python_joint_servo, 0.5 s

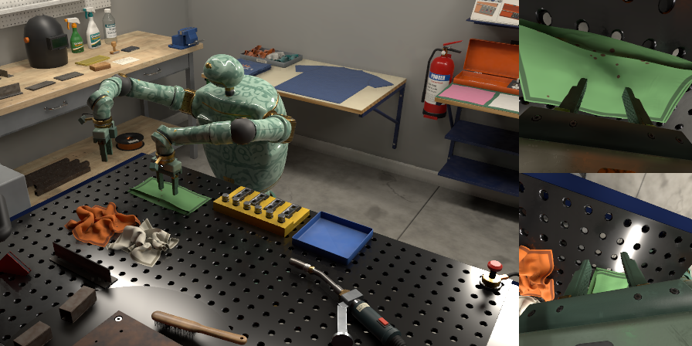R joints 133 33 -106 77 -107 115 -119, 611 -222 129, 0 0 -100, -84 -54 0, 50. L joints 128 12 -109 89 139 -92 101, 537 17 31, -1 0 -100, 4 -100 0, 60. Torso joints 168. Base. Camera 1752 1324 1026, -71 -52 -47, -59 80 1
right.servo_j([2.324, 0.583, -1.847, 1.348, -1.875, 2.011, -2.080])
right.gripper.move(0.050)
left.servo_j([2.228, 0.202, -1.895, 1.547, 2.417, -1.601, 1.761])
left.gripper.move(0.060)
torso.move(0.168)
base.move(0.000, 0.000, 0.000)

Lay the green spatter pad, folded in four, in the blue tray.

left.servo_j([2.206, 0.203, -1.902, 1.557, 2.385, -1.577, 1.761])
